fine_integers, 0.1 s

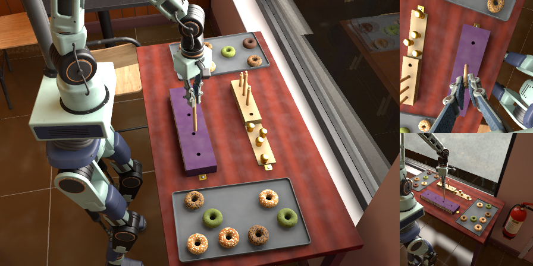R 364 -9 210, 0 -1 -100, -78 -62 1, 11. Base. Camera 359 -908 1113, 2 64 -76, 100 -4 -1
36378,-890,20992,28241,-13586,14,1051,0,0,0

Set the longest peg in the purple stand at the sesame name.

35994,-524,20237,28242,-13586,12,0,-1,-23,0
